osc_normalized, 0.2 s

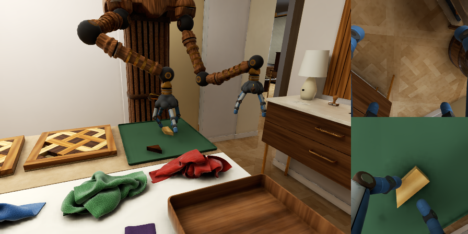R 565 -119 57, 0 0 -100, 9 100 0, 46, tips 0 -33 179, 146 0 157, 0 33 179, -146 0 158. L 680 392 117, 0 0 -100, 0 -100 0, 195, tips 0 110 179, 110 0 179, 0 -110 179, -110 0 179. Base. Camera 1557 -540 466, -85 41 -32, 43 90 1

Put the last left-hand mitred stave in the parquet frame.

[0.002, 0.002, -0.003, -0.004, 0.005, 0.004, 0.53, 0.000, 0.000, 0.000, 0.000, 0.000, 0.000, 0.000, 0.000, 0.000, 0.000, 0.000, 0.000, -0.001, -0.002, 0.001, 0.000, 0.000, 0.000, -1.00, 0.000, 0.000, 0.000, 0.000, 0.000, 0.000, 0.000, 0.000, 0.000, 0.000, 0.000, 0.000, 0.000, 0.000, 0.000]
